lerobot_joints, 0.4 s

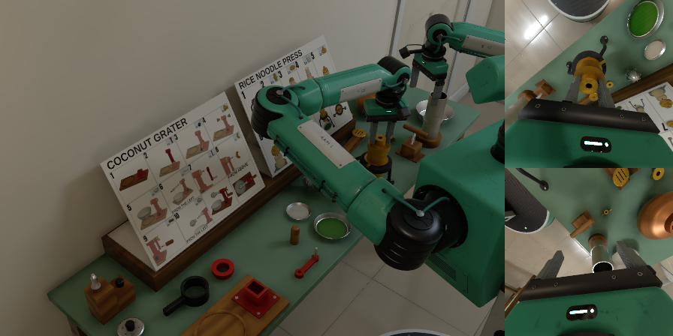R joints 95 62 -82 108 -84 100 -30, 544 -348 223, 0 1 -100, 97 -25 0, 104. L joints 102 8 -92 102 -79 87 64, 461 -86 204, 1 0 -100, 49 87 0, 33. Torso joints 542. Base. Camera -373 916 1111, 64 -44 -63, -56 -83 0
{"right_j1.pos": 95.1, "right_j2.pos": 62.5, "right_j3.pos": -82.4, "right_j4.pos": 107.7, "right_j5.pos": -84.1, "right_j6.pos": 100.3, "right_j7.pos": -29.6, "right_grip.pos": 95, "left_j1.pos": 102.3, "left_j2.pos": 8.0, "left_j3.pos": -91.8, "left_j4.pos": 102.2, "left_j5.pos": -78.7, "left_j6.pos": 87.3, "left_j7.pos": 64.2, "left_grip.pos": 30, "t1.pos": 542.3, "forward.pos": 0.0, "left.pos": 0.0, "turn_left.pos": 0.0}

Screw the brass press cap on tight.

{"right_j1.pos": 95.0, "right_j2.pos": 62.5, "right_j3.pos": -82.4, "right_j4.pos": 107.7, "right_j5.pos": -84.1, "right_j6.pos": 100.3, "right_j7.pos": -29.6, "right_grip.pos": 95, "left_j1.pos": 99.3, "left_j2.pos": 8.1, "left_j3.pos": -88.8, "left_j4.pos": 102.5, "left_j5.pos": -81.2, "left_j6.pos": 90.0, "left_j7.pos": 13.5, "left_grip.pos": 20, "t1.pos": 542.4, "forward.pos": 0.0, "left.pos": 0.1, "turn_left.pos": 0.0}
